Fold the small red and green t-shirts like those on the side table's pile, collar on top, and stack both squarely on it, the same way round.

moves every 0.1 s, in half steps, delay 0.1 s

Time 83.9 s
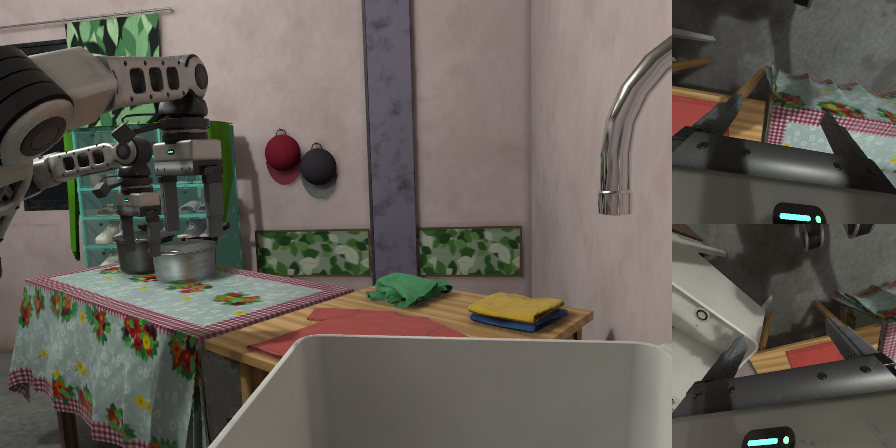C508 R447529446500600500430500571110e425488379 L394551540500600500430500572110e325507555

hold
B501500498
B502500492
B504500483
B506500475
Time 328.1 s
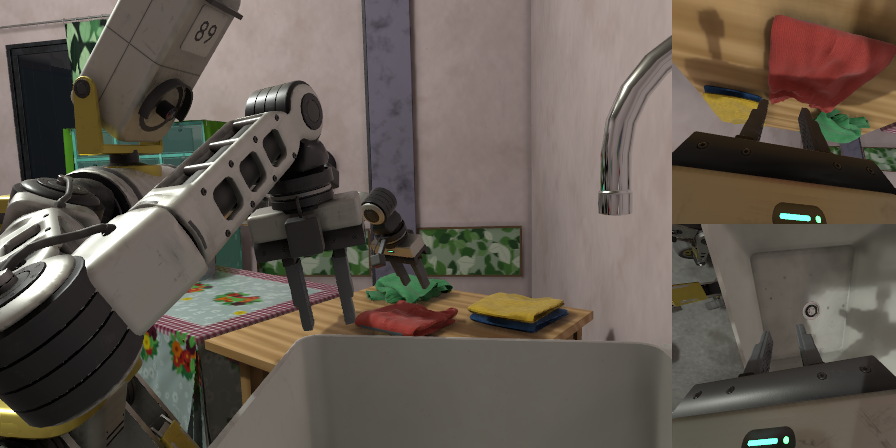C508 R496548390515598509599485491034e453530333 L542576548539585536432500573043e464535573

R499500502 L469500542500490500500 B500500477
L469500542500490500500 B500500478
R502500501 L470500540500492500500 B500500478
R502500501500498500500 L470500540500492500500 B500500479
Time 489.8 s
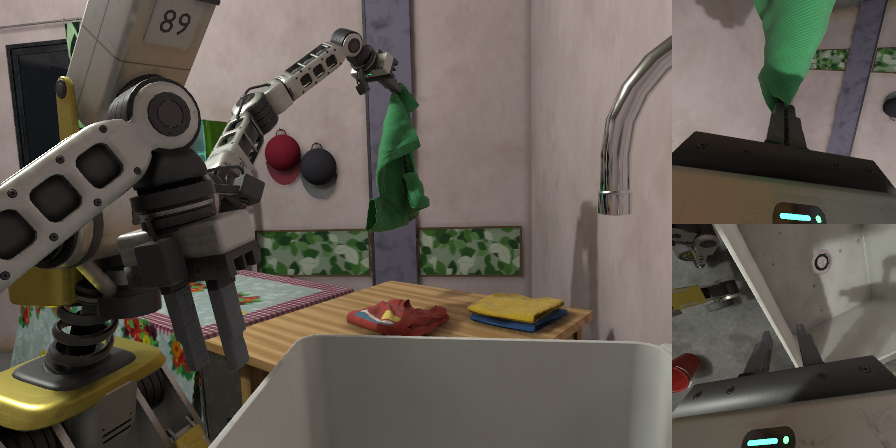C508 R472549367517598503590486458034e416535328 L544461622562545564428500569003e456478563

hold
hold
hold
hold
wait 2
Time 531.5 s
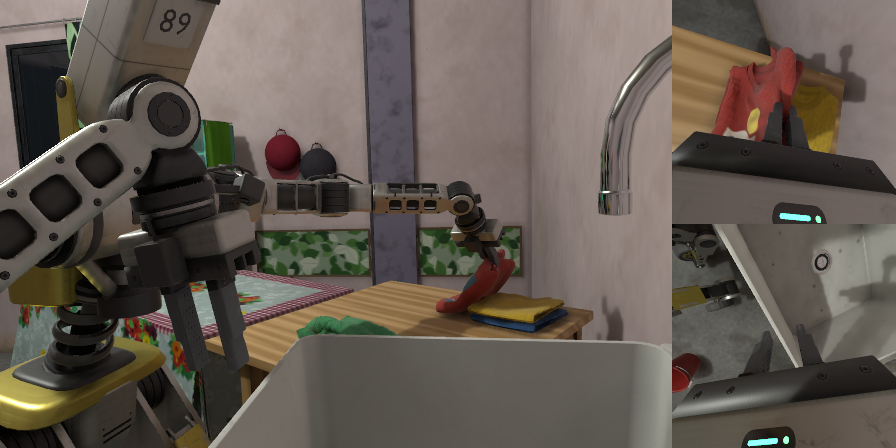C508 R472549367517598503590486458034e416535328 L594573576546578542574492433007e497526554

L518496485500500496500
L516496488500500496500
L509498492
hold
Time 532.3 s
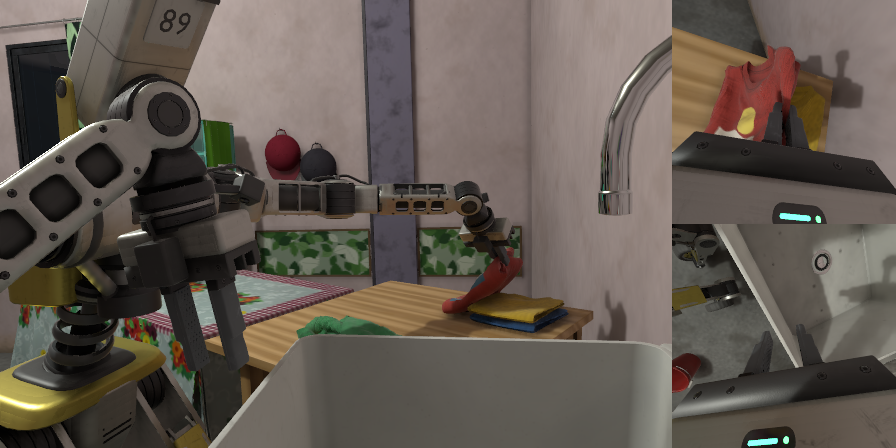C508 R472549367517598503590486458034e416535328 L599572573549577542574490433007e500527551

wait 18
L497498505 B500500498
R497500498 L495498509500498500500 B500500495
R493500496500502500500 L494500510 B500500491
R491500495 L490500513500498500500 B500500488
R490500494500504500500 L486500520500496500500 B500500485
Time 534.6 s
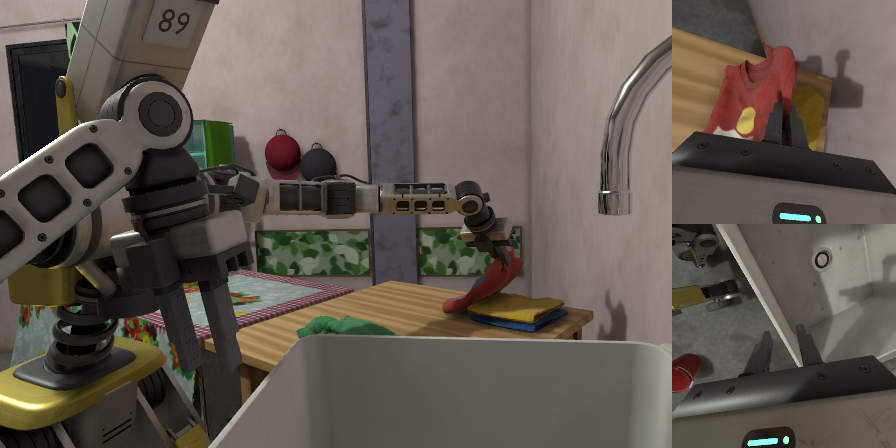C508 R470549366517598502589486456034e413535327 L599572572549577542573490433007e501527550

R491500495 L481500528500496500500 B500500482
R492500493500502500500 L478500534500494500500 B500500480
R493500496500502500500 L475500539500494500500 B500500479
R495500497 L472500544500494500500 B500500479
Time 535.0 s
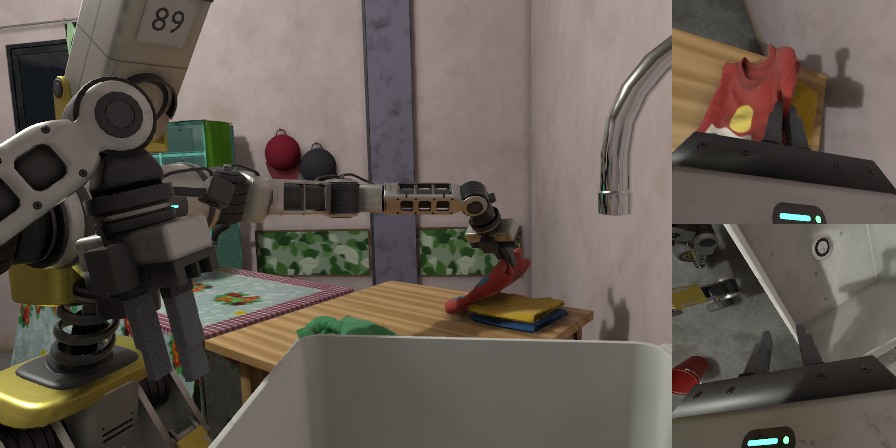C508 R463549361517598501585486450034e404534327 L602572568550577541572490431007e503526549

L471500550500492500500 B500500479
L470500552500492500500 B500500479
L469500549500492500500 B500500481
R502500501 L469500549500492500500 B500500483
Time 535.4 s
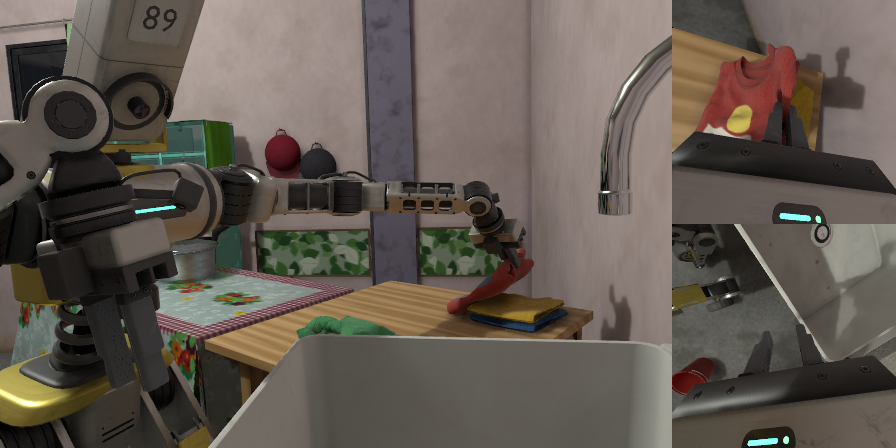C508 R456549358517598500582486444034e394534328 L603572566550577540571490431007e504525549

R505500503 L471500546500494500500 B500500486
R508500502500498500500 L474500541500494500500 B500500489
R508500502 L477500535500494500500 B500500492
R509500505500498500500 L484500528500496500500
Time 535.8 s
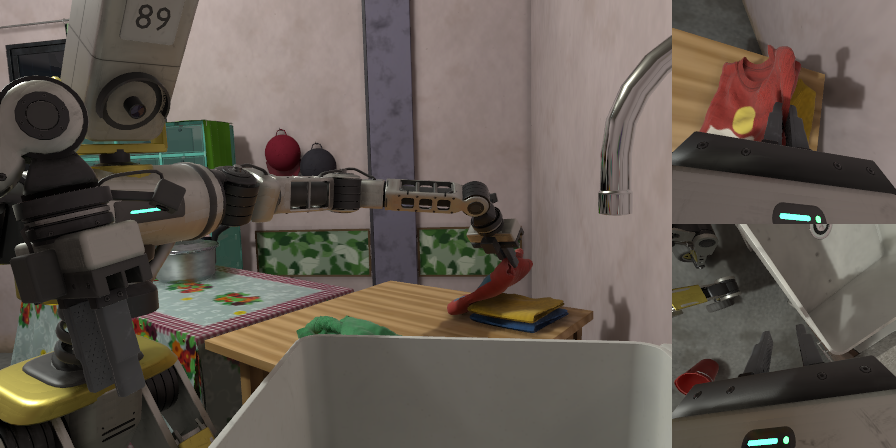C508 R453549356517598499579486441034e390534329 L602572567550577541572490431007e503523550

R510500506500496500500 L486500524
R511500504 L489500519500498500500
R505500503500498500500 L492500514
R502500501 L497500505500498500500
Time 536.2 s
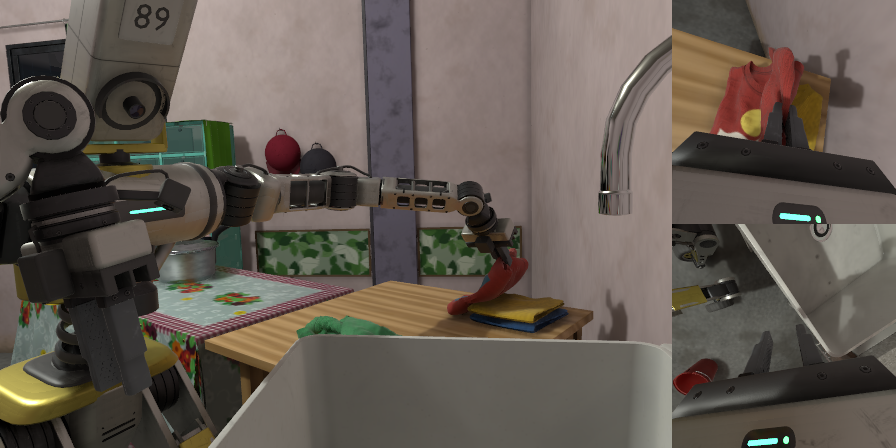C508 R454549357517598500580486442034e392535329 L599572572549576542573490433007e501522551

hold
L500498500
hold
hold
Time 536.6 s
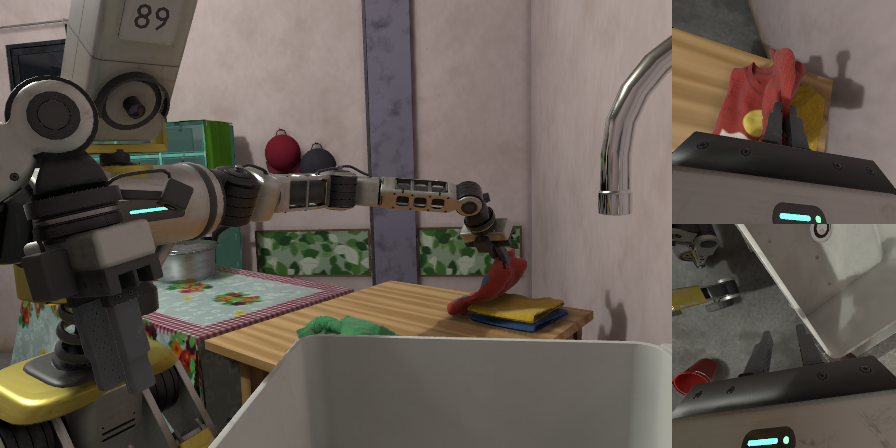C508 R455549357517598500580486442034e393535329 L599572572549577542574490433007e501522552

hold
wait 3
L502500497496500502500
L503498495495500504500
L506498494494500506500
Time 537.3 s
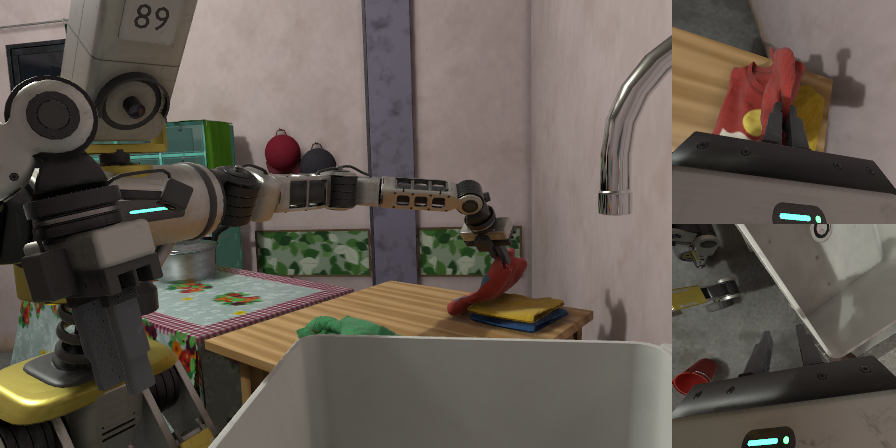C508 R455549357517598500580486442034e392535329 L599572572548578541574490433007e501522551

L507498492493500505500
L509500489494500503500
L509500489495500501500
L511500488495500501500
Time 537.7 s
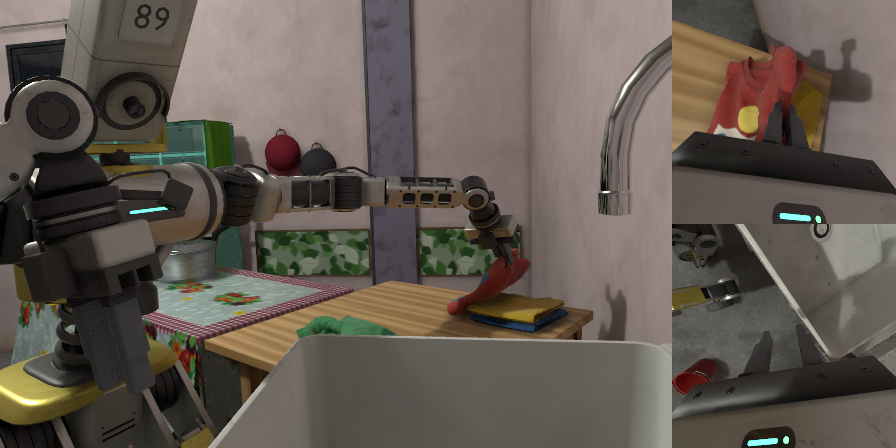C508 R455549357517598500580486442034e392535329 L601571570545581537574489434007e504523549

L514502487495500501500
L516502484495502501500
L517502482495502501500
L519502483495500501500
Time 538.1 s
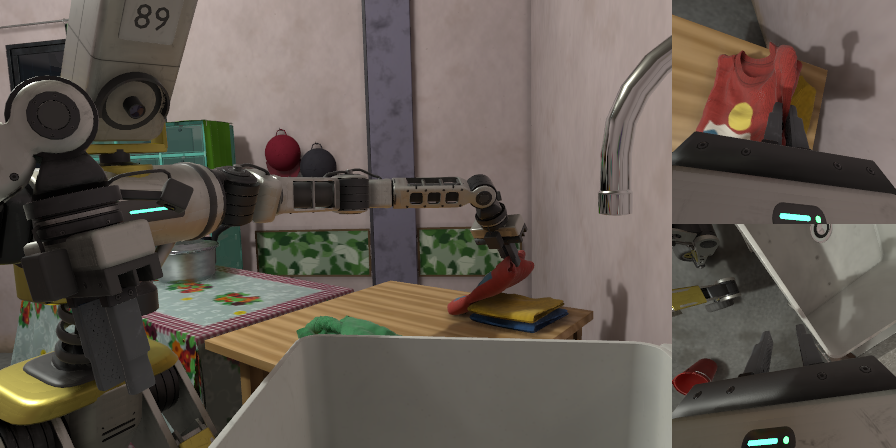C508 R455549357517598500580486442034e392535329 L604572567544583534574488434007e507524545

L519502483496500500500
L511500488
hold
L500500500
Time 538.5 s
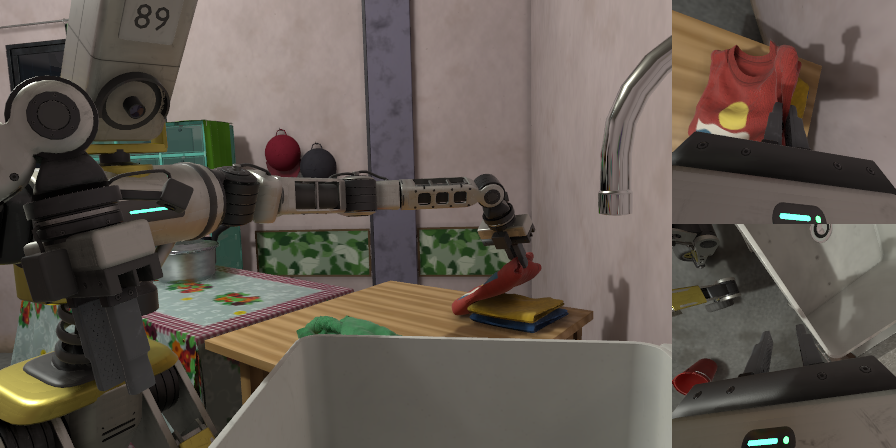C508 R455549357517598500580486442034e392535329 L607572564544584531574486434007e511525541

hold
hold
hold
L500500500499500502500
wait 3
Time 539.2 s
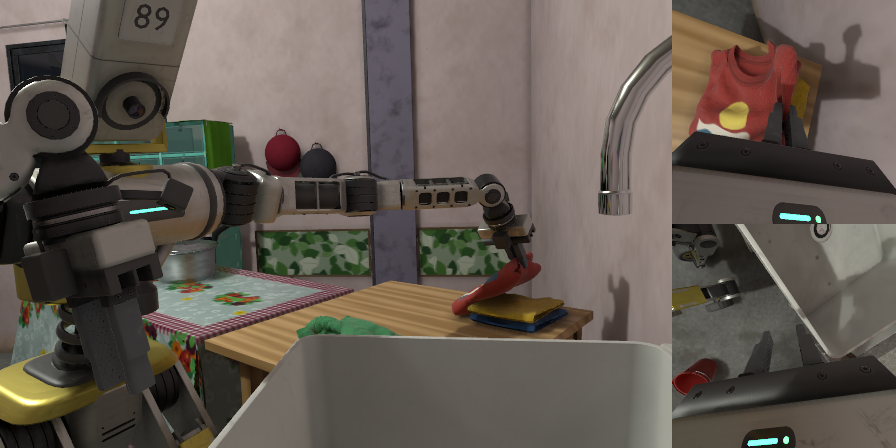C508 R455549357517598500580486442034e392535329 L607572564543585531574487434007e511525540

hold
L508498491498500496500
L514498483496500495500
L518498480496500495500
L517498482498500496500
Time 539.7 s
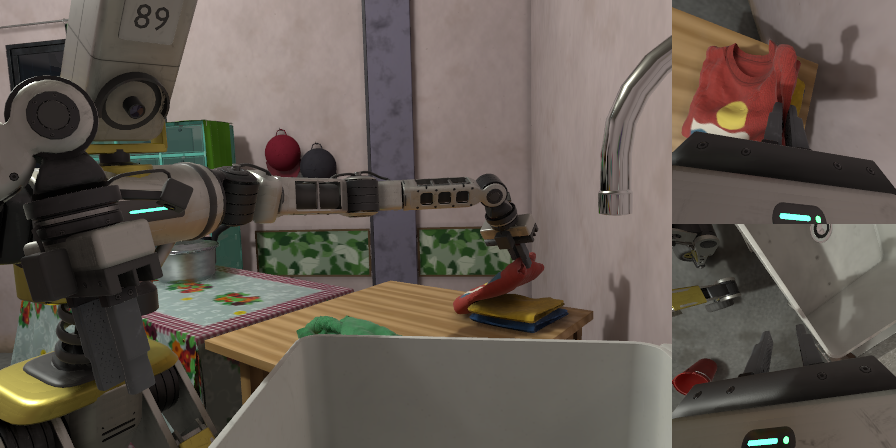C508 R455549357517598500580486442034e392535329 L609572562545584530574484434007e512525540

L515498486498500496500
L515500486496500495500
L512504486496500495500
L513508485496500495500
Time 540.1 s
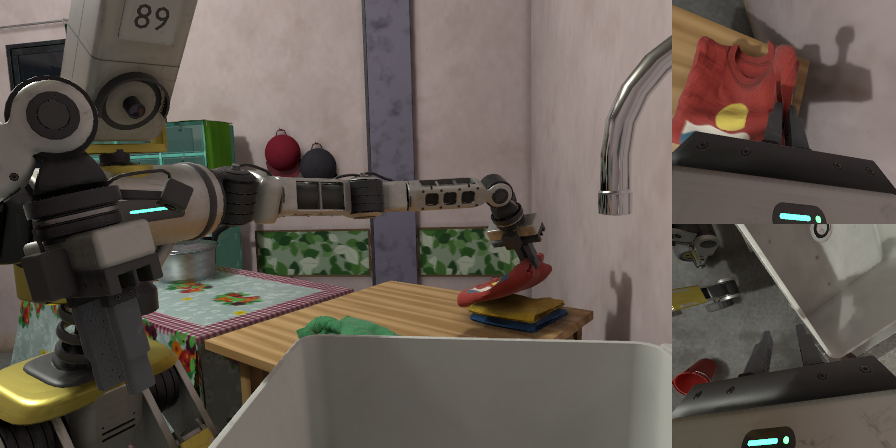C508 R455549357517598500580486442034e392535329 L612572559548584527573480435007e514526536

L512510486496500495500
L511514488496500495500
L510516490496500495500
L510518490496500495500
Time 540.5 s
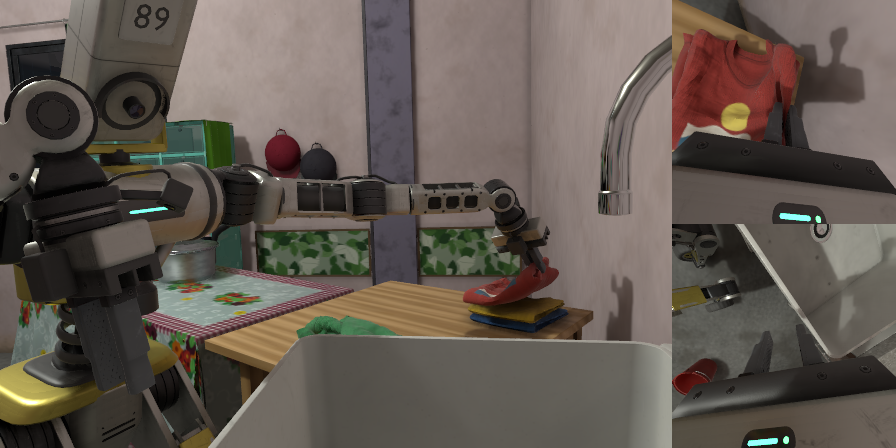C508 R455549357517598500580486442034e392535329 L615574556550583525572475436007e515527534

L508518493496500495500
L505520496498500496500
L505520496498500496500
L502520497
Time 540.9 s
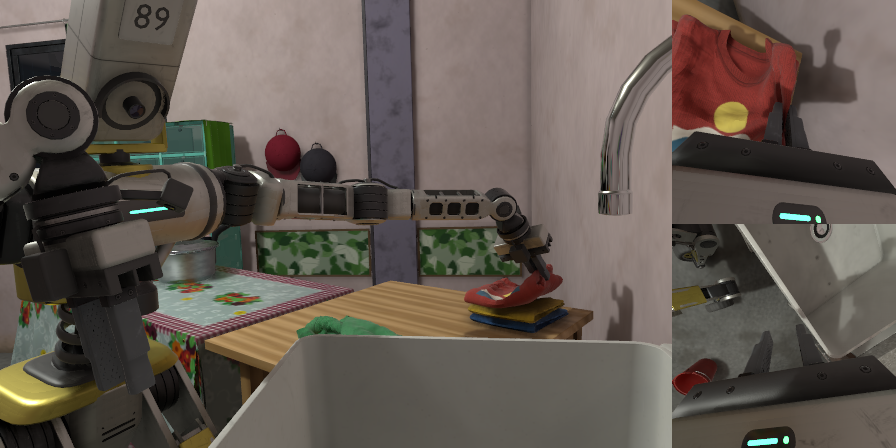C508 R455549357517598500580486442034e392535329 L616579554553582523572472436007e516529533

L501512498
L500504500498500499500
hold
hold
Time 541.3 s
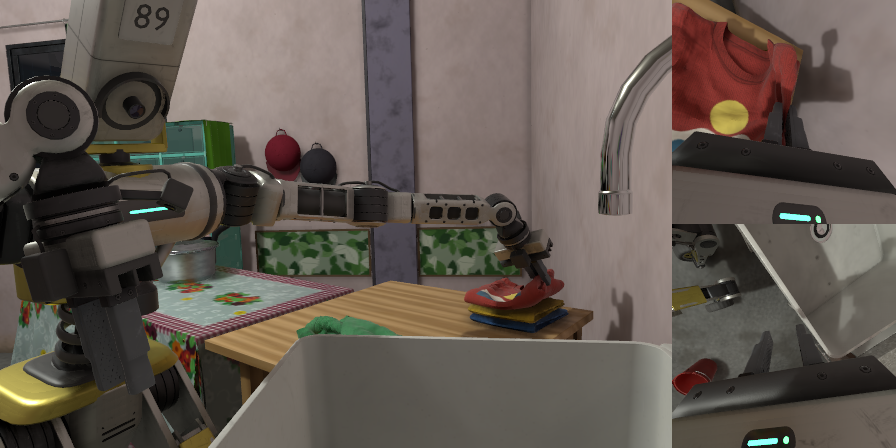C508 R455549357517598500580486442034e392535329 L616581554554582522571470437007e516530533

hold
hold
L501512498
L502524497
L503526495
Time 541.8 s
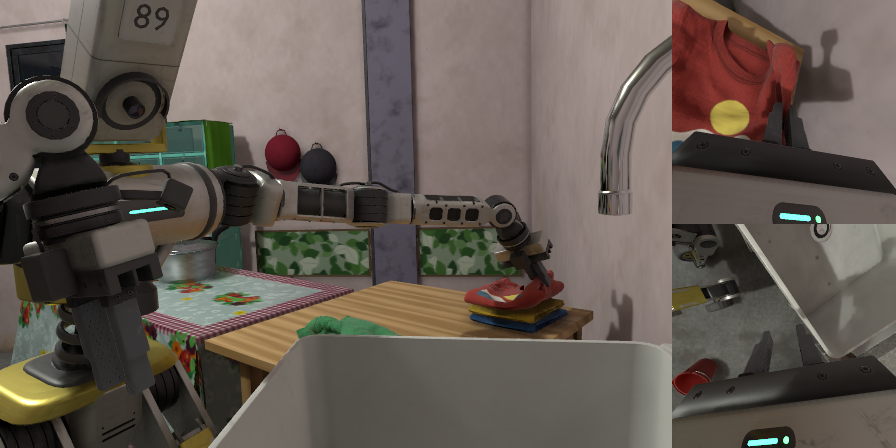C508 R455549357517598500580486442034e392535329 L616583554554582522571470437007e516530533

L502518497499500497503
L502510497
L503504499498500499511
L505502496498500499500
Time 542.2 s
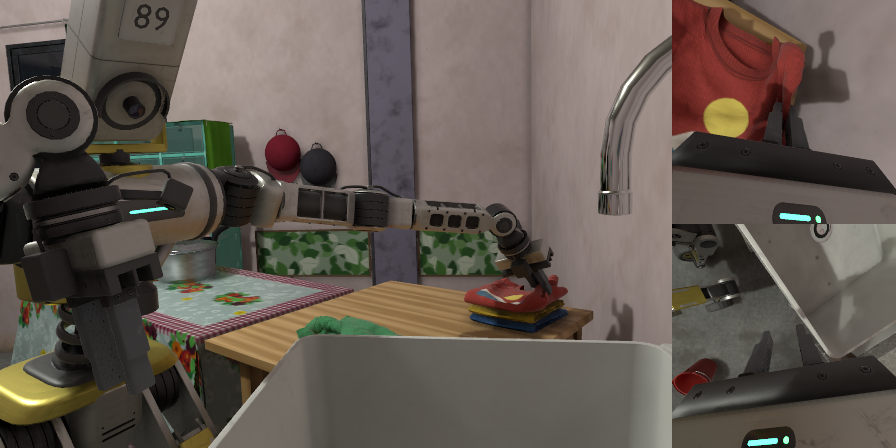C508 R455549357517598500580486442034e392535329 L617586553555581522571469437007e516532531

L505500496499500497520
L504500498
L504500498499500497500
L508500491498500496500
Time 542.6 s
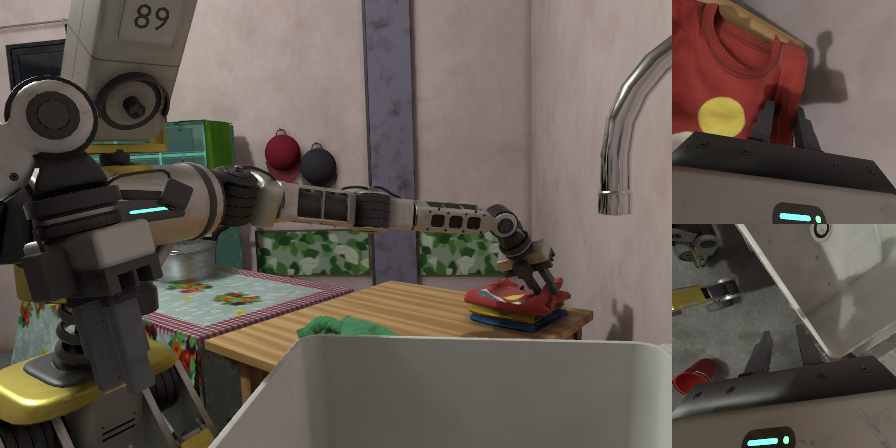C508 R455549357517598500580486442034e392535329 L618586552556580521571468437027e517532530

L511500488497500494500
L516500484497500494500
L516502484497498494503
L513500485495498493500
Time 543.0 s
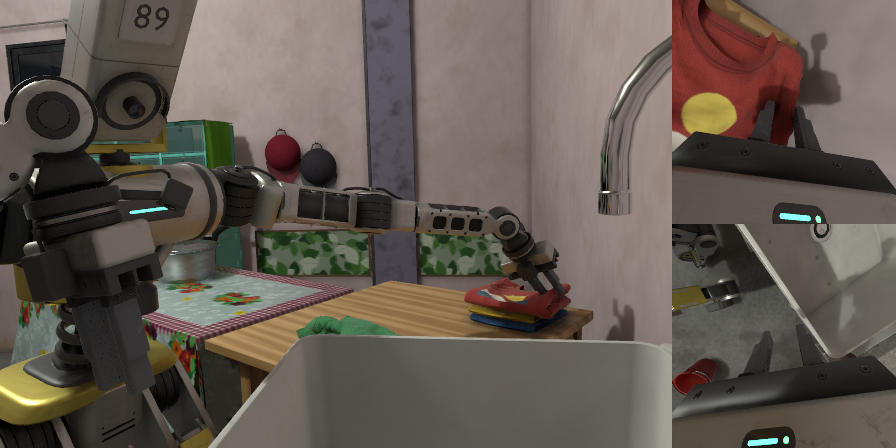C508 R455549357517598500580486442034e392535329 L621586549559578519569463438030e518533528

L509498492495500493500
L505488496
L498478499500500500500
L495462501502500501500
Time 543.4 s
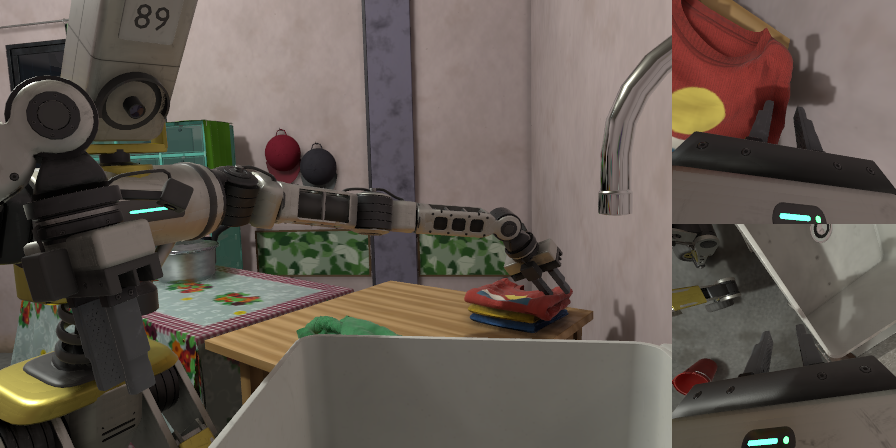C508 R455549357517598500580486442034e392535329 L622585548562577518568459439030e517533528

L495450501502500501500
L492450502502500501500
L490454501502500504500
L487462506505500507500
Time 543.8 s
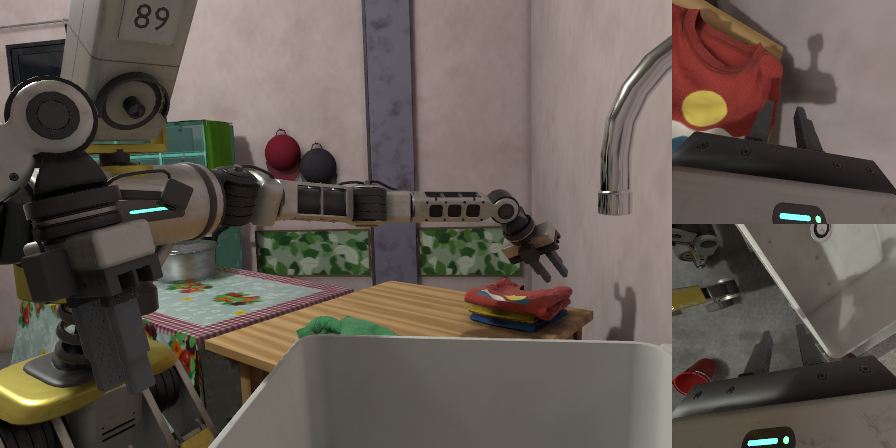C508 R455549357517598500580486442034e392535329 L621575548561577519568461439030e515530533

L481470510505502512500
L470476515507504516500
L464476518507504516500
L455480525507504516500
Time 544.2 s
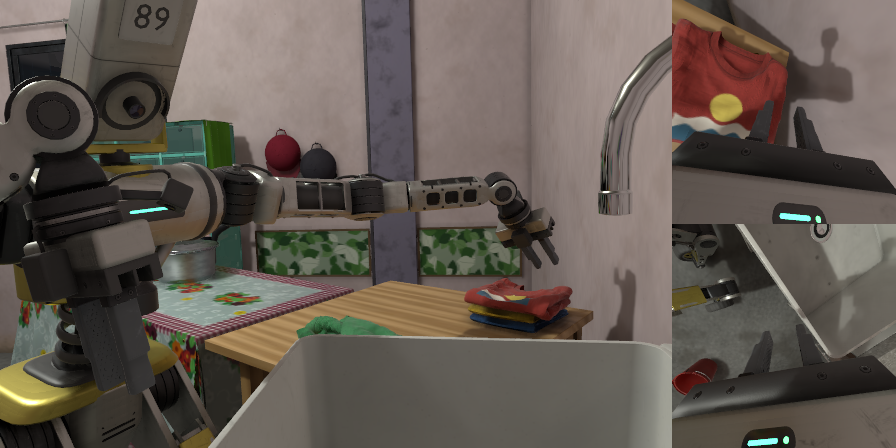C508 R455549357517598500580486442034e392535329 L616568551554581522570470436030e514526536

L449482528507504516500
L443486532507504516500
L443488532507502516500
L463494520
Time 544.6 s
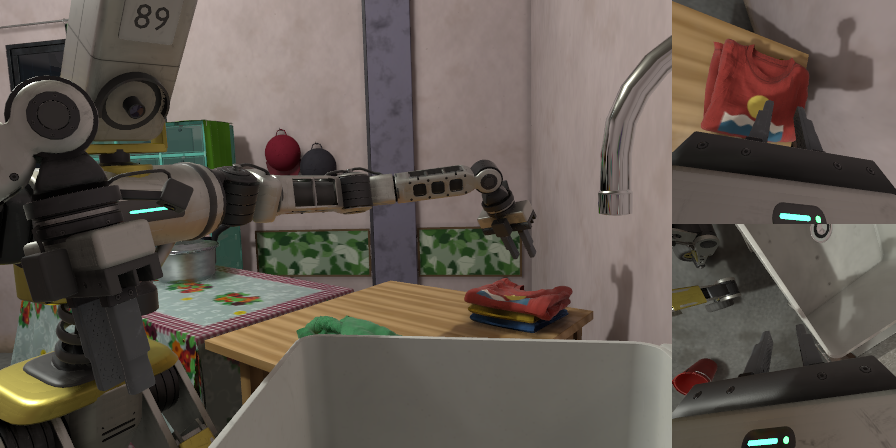C508 R455549357517598500580486442034e392535329 L604564557545586525571482432030e508523544

hold
L498502499499500502500
hold
hold
